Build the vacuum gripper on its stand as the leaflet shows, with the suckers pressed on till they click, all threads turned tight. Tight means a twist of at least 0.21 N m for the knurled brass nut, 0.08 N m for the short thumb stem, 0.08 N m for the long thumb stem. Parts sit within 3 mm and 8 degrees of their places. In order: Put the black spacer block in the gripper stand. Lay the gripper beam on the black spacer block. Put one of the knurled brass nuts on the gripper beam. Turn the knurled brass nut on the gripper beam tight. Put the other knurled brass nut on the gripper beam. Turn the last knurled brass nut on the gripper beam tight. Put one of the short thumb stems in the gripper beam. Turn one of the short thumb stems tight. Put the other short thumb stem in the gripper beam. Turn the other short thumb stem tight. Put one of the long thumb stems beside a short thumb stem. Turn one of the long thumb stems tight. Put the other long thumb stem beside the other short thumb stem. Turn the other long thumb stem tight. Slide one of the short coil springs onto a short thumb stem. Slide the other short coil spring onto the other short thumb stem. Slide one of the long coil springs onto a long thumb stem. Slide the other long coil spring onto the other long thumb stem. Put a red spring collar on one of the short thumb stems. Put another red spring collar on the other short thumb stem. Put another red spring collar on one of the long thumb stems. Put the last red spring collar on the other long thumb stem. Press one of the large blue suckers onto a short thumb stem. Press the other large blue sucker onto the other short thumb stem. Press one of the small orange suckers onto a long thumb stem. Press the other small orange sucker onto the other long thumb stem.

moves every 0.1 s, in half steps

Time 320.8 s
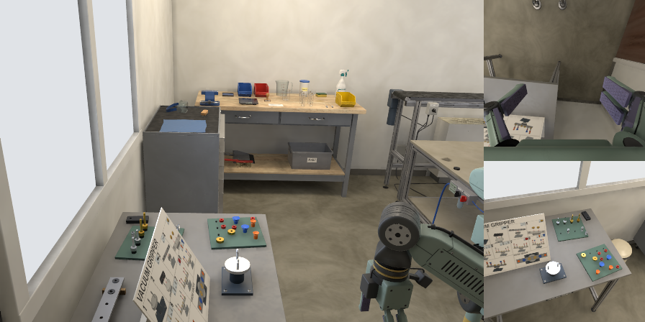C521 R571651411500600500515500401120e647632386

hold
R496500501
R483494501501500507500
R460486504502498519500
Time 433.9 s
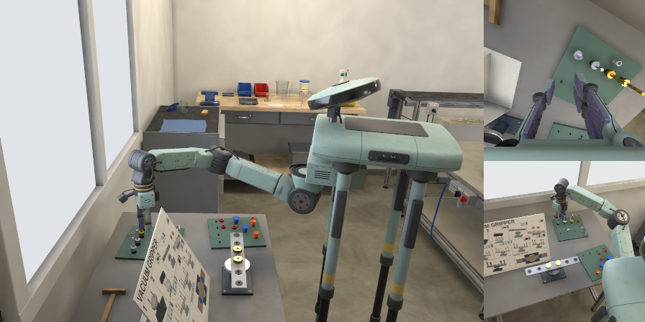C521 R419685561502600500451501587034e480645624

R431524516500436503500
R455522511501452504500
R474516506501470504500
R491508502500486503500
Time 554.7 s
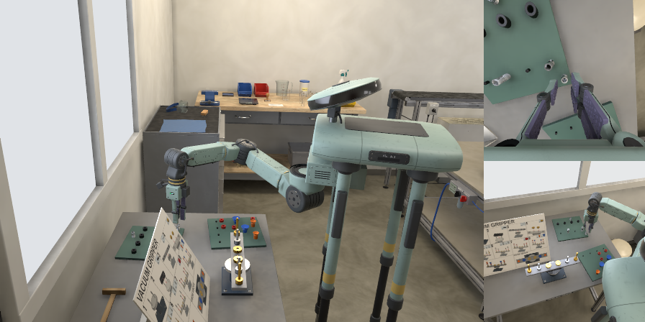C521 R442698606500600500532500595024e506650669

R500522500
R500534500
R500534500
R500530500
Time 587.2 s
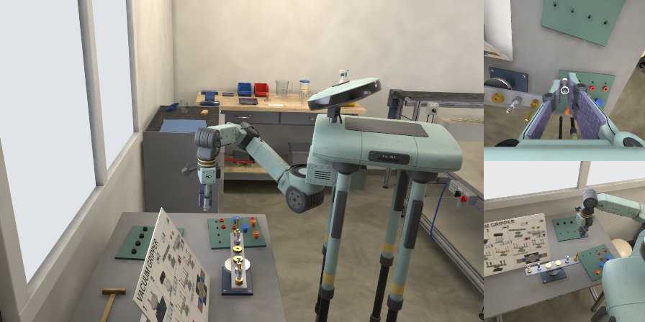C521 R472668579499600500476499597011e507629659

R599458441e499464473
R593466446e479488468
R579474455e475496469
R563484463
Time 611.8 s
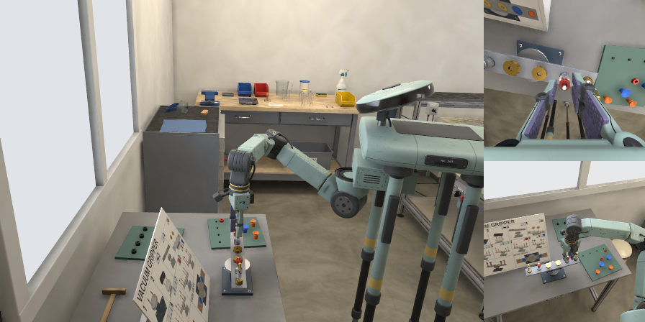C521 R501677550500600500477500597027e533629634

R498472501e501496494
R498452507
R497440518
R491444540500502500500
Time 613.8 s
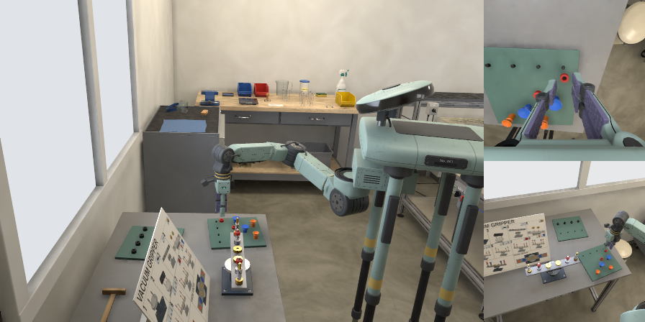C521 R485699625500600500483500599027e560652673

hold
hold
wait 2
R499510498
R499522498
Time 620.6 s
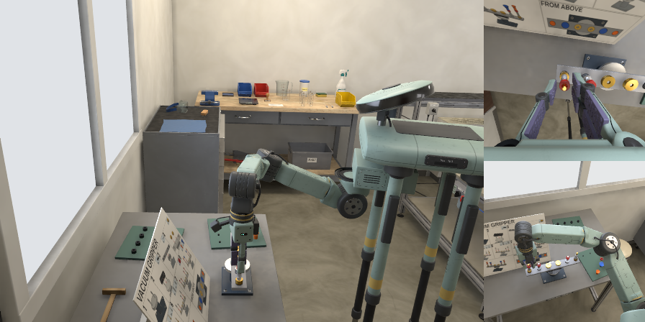C521 R503673497500600500483500599027e523631583

hold
R500490500
R498478501
R491466507500494500500
R482464519500488500500
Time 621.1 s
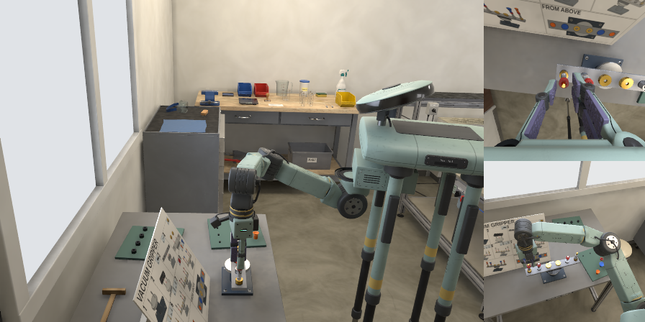C521 R502669498500600500482500598027e524630583

R468470543500478500500
R454480570500468500500
R450494594500462500500
R456504612500460500500
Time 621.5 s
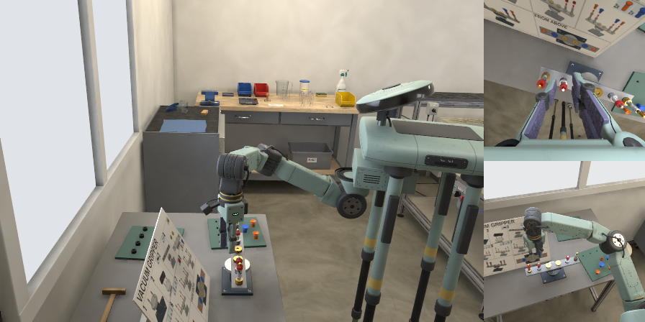C521 R493665511500600500462500592027e523629592

R465512623500460500500
R475518625500458500500
R482524622502458499500
R486526621503460500500
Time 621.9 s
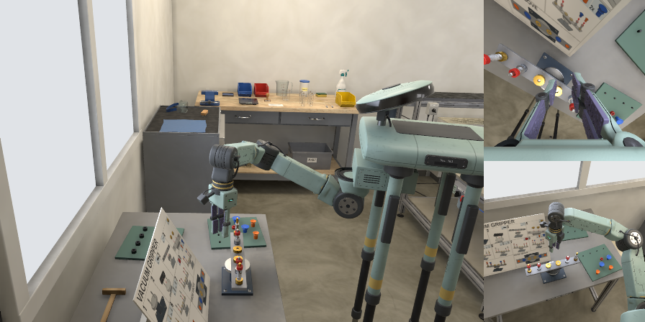C521 R488668536500600499436500577027e524634615

R490530626502460499500e518540603
R495532625502460499500e528536603
R497536625502460499500e544514600
R501536620502460499500e551512595
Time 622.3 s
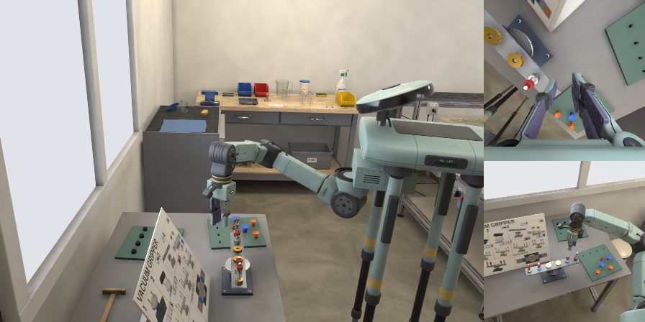C521 R486674559500600499419500558027e530639637

R505540622502458499500e561504592
R510542618500458500500e564510587
R518546619502460499500
R524548617502460499500e569528580
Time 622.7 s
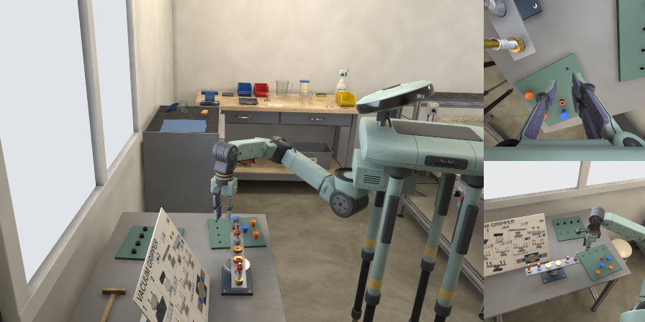C521 R487683585499600500405500532027e543643657

R530550604502460499500e575516571
R536550594500458500500e574522564
R537546572500460500500e561532551
R534542552502466499500
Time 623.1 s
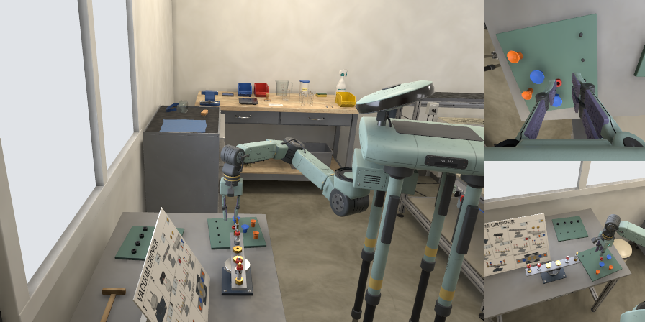C521 R494693606499600500400500503027e558649671

R521532527502476499500
R513524513500484500500
R505512503
hold
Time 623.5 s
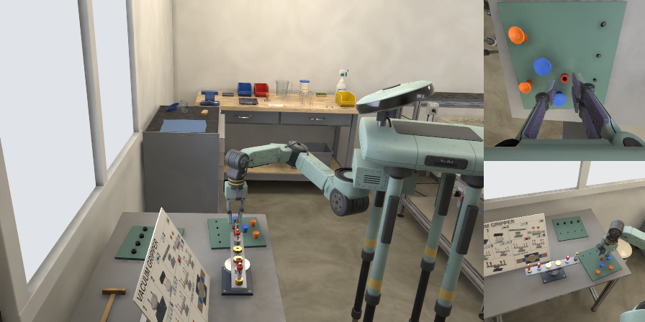C521 R498699611500600500401500487027e562653674

hold
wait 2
R500510500
R499522498
R498532501
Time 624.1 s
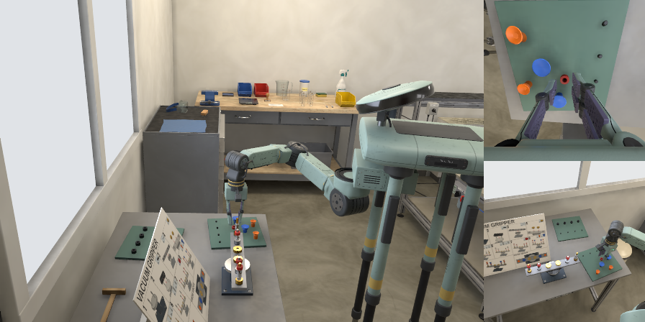C521 R498701611500600500401500487027e562654674

R500534500
R500528500
R500518500
R500508500
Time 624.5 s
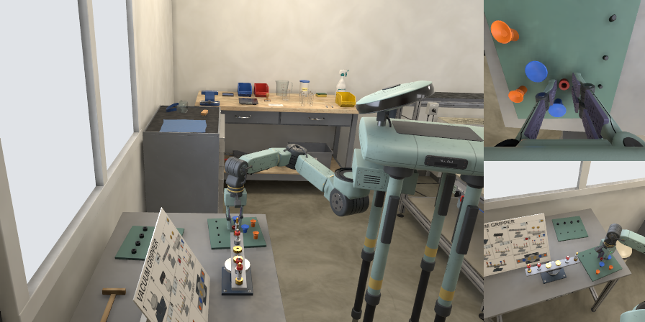C521 R498707611500600500401500487027e562656674

hold
R500500500
R500500500502500499473
hold
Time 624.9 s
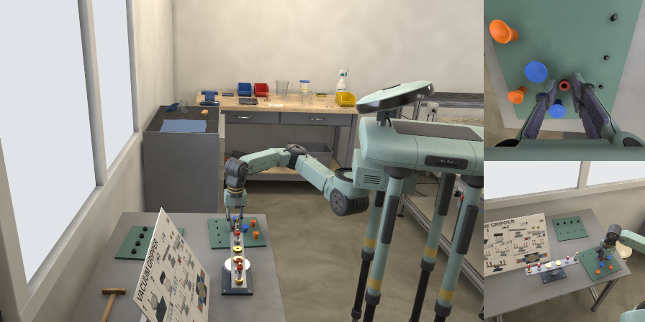C521 R498708611500600500401500487025e562656674

R500500500500500500500
hold
hold
hold
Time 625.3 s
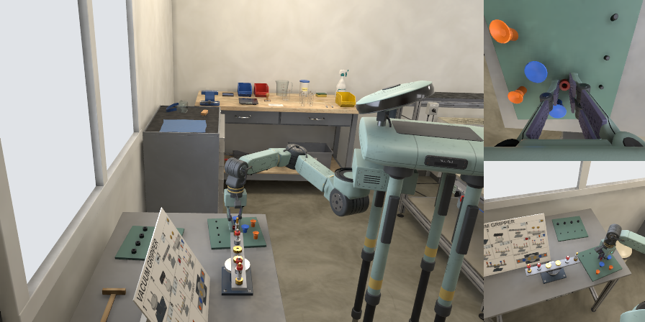C521 R498708611500600500401500487017e562656674

hold
hold
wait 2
R500488500
R500474497
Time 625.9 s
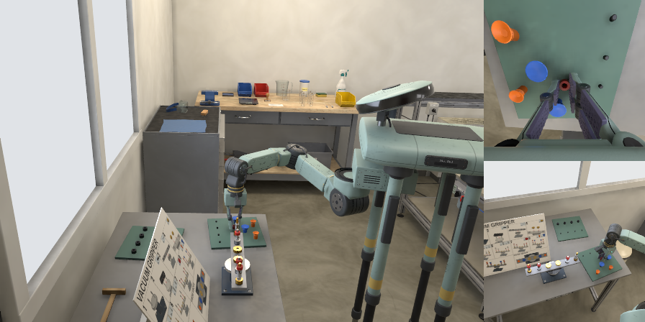C521 R498707611500600500401500487017e562656674

R500452490
R501434479
R502416458
R503410436
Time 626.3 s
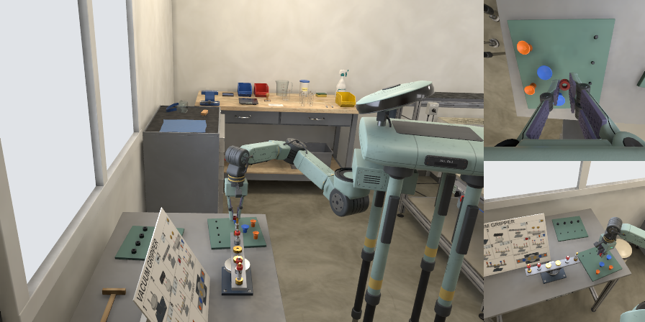C521 R498691605500600500401500487017e559649671

R504408418
R506416411
R506422408
R504424402
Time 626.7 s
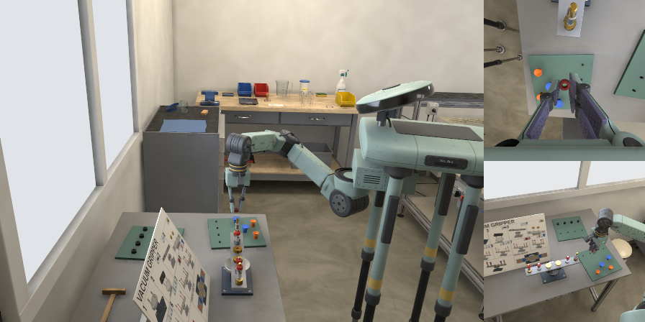C521 R499674586500600500401500487017e550637660

R504434405
R506442408
R504458422
R504470438
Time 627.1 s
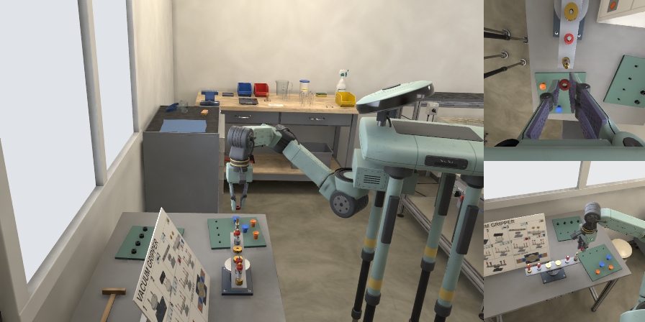C521 R501662568500600501401500487017e542627646

R500486459
R501496476
R501502489
hold
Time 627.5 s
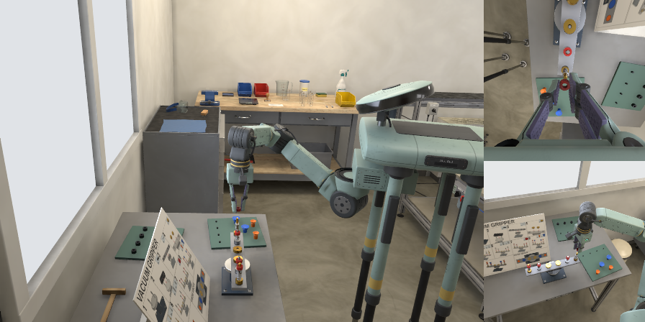C521 R501661563500600500401500487017e539626641

hold
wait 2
R497520500
R497540500
R497542500
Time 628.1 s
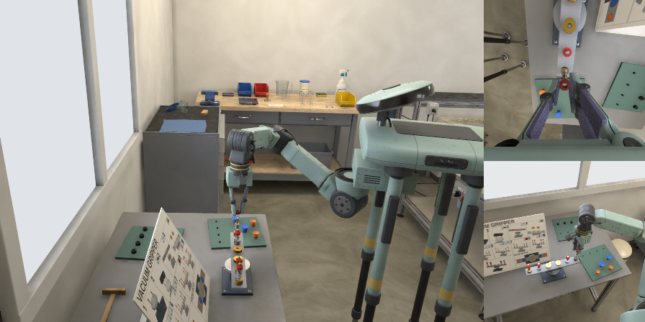C521 R501666563500600500401500487017e539627642

R500536500
R500532500
R500530500
R500518500
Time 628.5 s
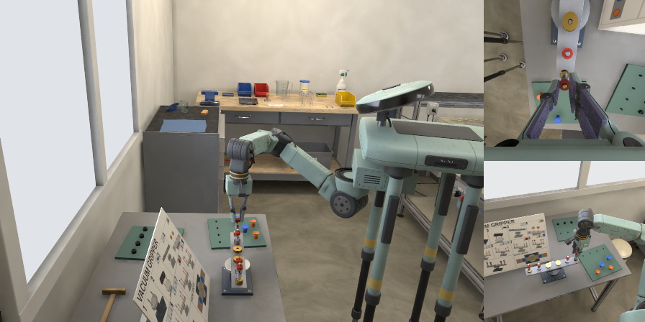C521 R500673563500600500401500487017e538630643

hold
hold
R500500500500500500511
hold
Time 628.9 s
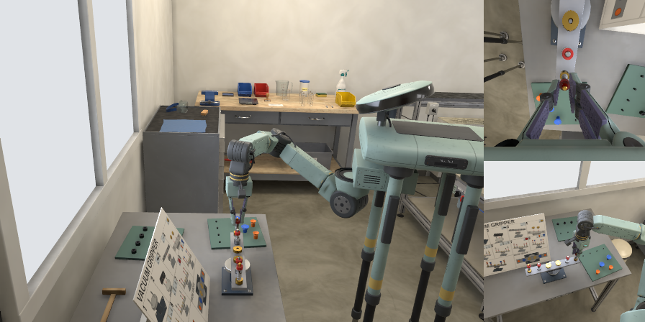C521 R500673563500600500401500487017e538631643

hold
hold
hold
hold
R500488500
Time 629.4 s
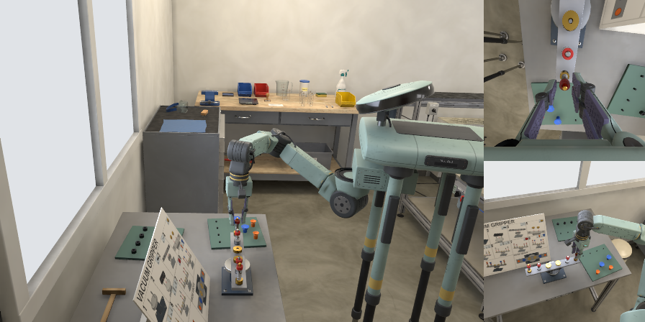C521 R500673563500600500401500487028e538631643

R500476500500500500513
R501464507
R502462516
R506474533
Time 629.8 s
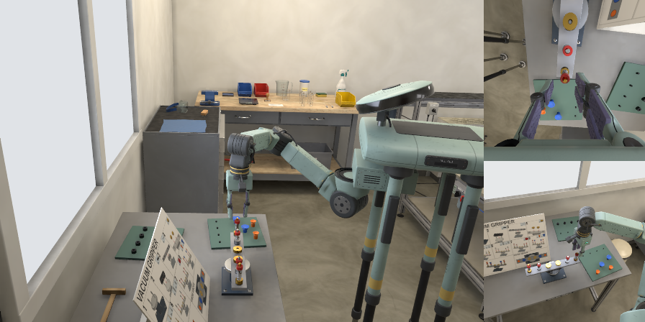C521 R501668564500600500401500487039e539628643

R510498551
R515528573
R518550590
R519566597
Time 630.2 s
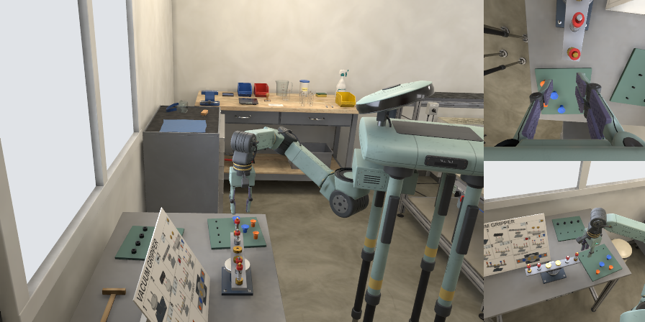C521 R503671579500600500401500487041e547633655

R519574595
R518580590
R518578583
R514566566
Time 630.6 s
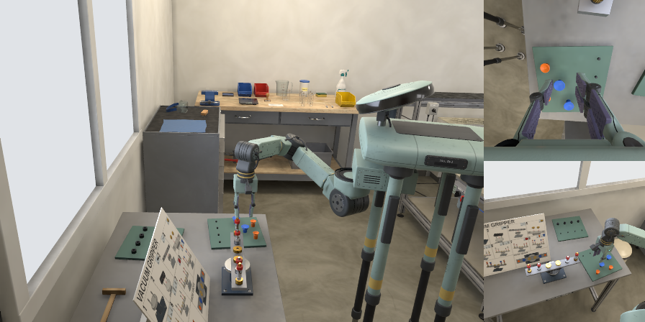C521 R507687598500600500401500487041e559644670

R512556550
R507540531
R504526515
hold
